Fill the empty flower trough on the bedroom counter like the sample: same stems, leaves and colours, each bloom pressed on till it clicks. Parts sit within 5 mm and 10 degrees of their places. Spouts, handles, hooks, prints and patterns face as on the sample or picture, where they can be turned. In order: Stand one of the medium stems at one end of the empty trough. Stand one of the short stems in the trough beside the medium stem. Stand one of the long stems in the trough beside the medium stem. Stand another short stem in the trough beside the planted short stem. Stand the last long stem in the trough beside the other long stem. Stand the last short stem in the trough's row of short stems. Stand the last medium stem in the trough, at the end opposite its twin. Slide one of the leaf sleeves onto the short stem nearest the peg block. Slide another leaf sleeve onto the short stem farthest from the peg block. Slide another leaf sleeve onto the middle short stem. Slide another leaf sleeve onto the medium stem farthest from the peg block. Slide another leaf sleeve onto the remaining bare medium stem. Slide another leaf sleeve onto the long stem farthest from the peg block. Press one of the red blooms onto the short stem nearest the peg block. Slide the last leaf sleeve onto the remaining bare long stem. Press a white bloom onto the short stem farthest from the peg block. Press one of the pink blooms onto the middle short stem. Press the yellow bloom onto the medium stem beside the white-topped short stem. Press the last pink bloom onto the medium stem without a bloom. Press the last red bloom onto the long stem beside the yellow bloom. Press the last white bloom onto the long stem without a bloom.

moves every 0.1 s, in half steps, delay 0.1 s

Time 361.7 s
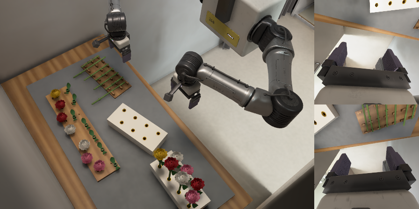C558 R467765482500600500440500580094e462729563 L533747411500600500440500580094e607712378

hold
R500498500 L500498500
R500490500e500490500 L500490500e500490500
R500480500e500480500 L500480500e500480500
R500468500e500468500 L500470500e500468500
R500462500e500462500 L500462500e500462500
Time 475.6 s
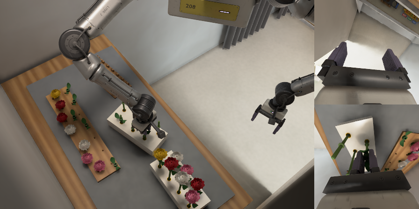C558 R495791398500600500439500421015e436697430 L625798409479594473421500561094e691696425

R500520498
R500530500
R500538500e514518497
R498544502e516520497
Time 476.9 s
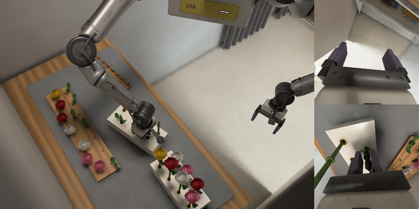C558 R495803398500600500439500421023e441704429 L625798409479594473421500562094e691696425

hold
R500470500
R498440500
R488412501
R473410508500504500500
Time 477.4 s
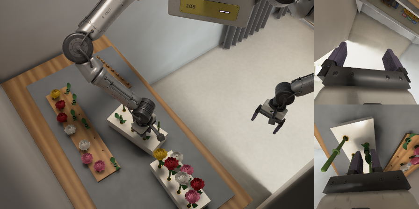C558 R494795399500600500439500421023e438701430 L625798409479594473421500562094e691696425

R441442519500508500500e445452537
R410484530500512500500e441468555
R393512535502514500500e440480567
R390522534500514500500e448490569
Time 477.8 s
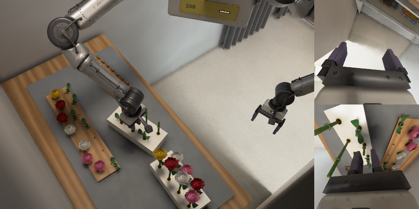C558 R481786403500600499434500425023e428691437 L625798409479594473421500562094e691696425

R394530531500514500500
R396536533500514500500
R400544533500514500500
R402552531500512500500
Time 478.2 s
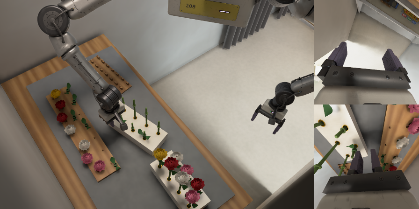C558 R460792410500600500427500431023e418690451 L625798409479594473421500562094e691695425

R406558528500512500500e489514531
R406560528500512502500e492516527
R408560528500512502500e493530539
R412558528500512500500
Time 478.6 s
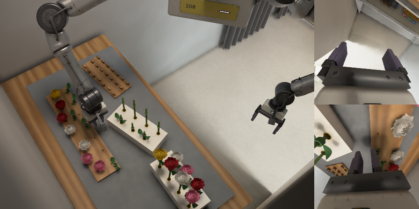C558 R440804416500600500422500438023e415693459 L625798409479594473421500561094e691696425

R432550522500508500500
R455540512498506500500
R478526506
R490514505500502500500
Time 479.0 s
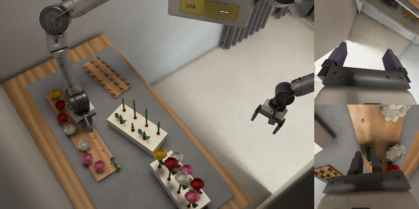C558 R428814420500600500418500443023e415699463 L625798409479594473421500561094e691696425

R496504500
hold
hold
hold
hold
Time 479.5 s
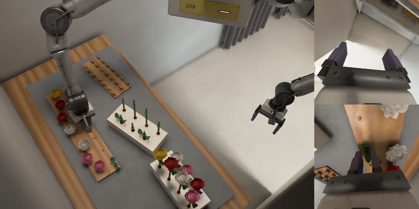C558 R427815420500600500418500443023e416700464 L625798409479594473421500562094e691696425

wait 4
R500516500
R500532500
R500540502
R500532500
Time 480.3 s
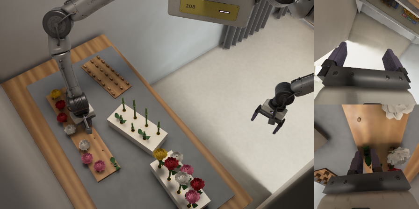C558 R427819420500600500418500443023e417702462 L625798409479594473421500561094e691696425

R498520500
hold
hold
R500500502500500500494
hold
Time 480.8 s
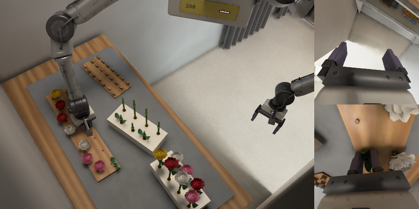C558 R427822420500600500418500443023e419706461 L625798409479594473421500562094e691696425

hold
hold
hold
R500500500500500500494
hold
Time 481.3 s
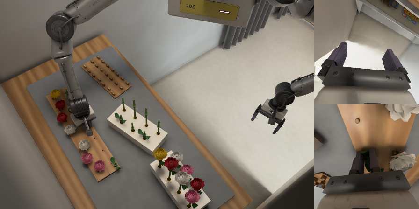C558 R427822420500600500418500443016e419706461 L625798409479594473421500561094e691696425

hold
hold
R500500500500500500495
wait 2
R504470500
R512442497500498500500e477456510
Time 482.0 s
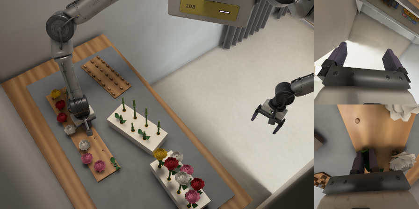C558 R427822420500600500418500443015e419706461 L625798409479594473421500562094e691696425

R535424491500494500500
R563424485502490500500
R585426483502486500500
R589430482500486500500
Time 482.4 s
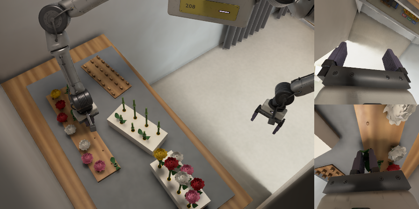C558 R434809419500600500420500440015e415697463 L625798409479594473421500562094e691696425

R591432480500486500500
R593434480500486500500e505478469
R595438480500484500500
R597444480500482500500
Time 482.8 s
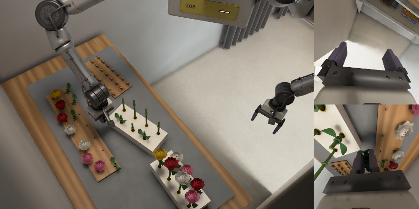C558 R452795415500600500427499432015e414692460 L625798409479594473421500562094e691696425

R603458479502482498500
R602472477502484498500
R585488481500486500500e537512443
R563498487500490500500e530508455
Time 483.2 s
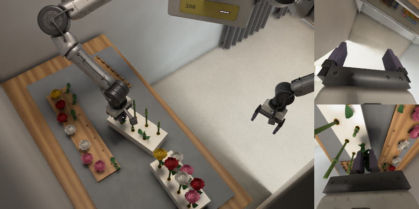C558 R472785410500600500435500424015e419691450 L625798409479594473421500561094e691696425

R536502493500494500500
R518502496
R506502499
hold
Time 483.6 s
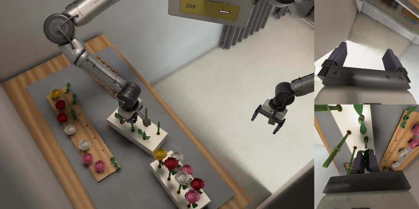C558 R481785408500600500439500420015e424693443 L625798409479594473421500562094e691695425

hold
hold
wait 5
R500518502
R502536502
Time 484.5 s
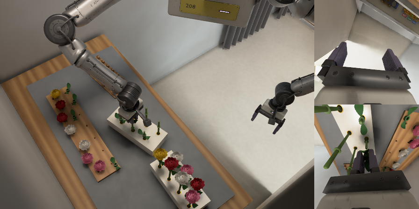C558 R482785408500600500439500421015e424693443 L625798409479594473421500561094e691696425

R502536502
R502524500
R498518500
R500520500
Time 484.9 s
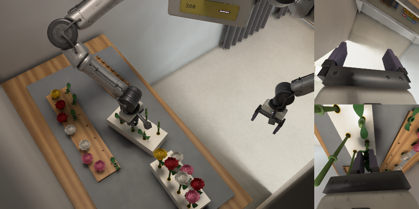C558 R482792408500600500439500420015e426697442 L625798409479594473421500561094e691695425

R500530500
R500540500
R498544500
R498540502500500500510
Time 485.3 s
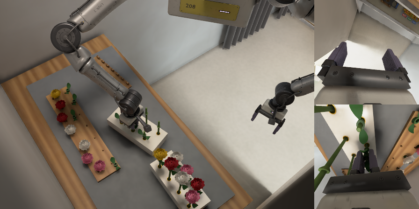C558 R482799409500600500439500421015e427700442 L625798409479594473421500561094e691696425

R500526500500500500508
R500510500
hold
hold
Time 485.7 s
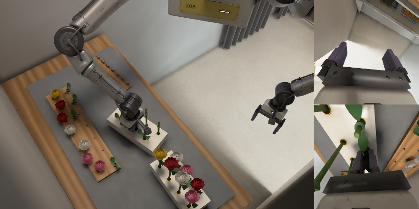C558 R482803409500600500439500421017e429704442 L625798409479594473421500561094e691696425

hold
hold
hold
R500472500e492478497
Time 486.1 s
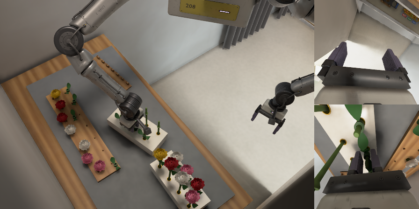C558 R482803409500600500439500421023e429704442 L625798409479594473421500562094e691696425

R500442500
R497414494
R493412489500502500500
R481454462500510500500
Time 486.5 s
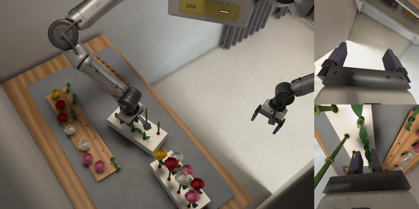C558 R481790408500600500439500421023e426697442 L625798409479594473421500562094e691695424

R468510432500518500500
R463548415500522500500e529520469
R460556413500522500500e535524467
R459558415500522500500
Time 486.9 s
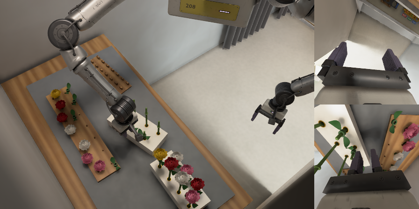C558 R475792394500600500430500429023e427696440 L625798409479594473421500561094e691696425

R459558415500522500500
R461562417498522500500
R463562423498520500500
R473558448498516500500
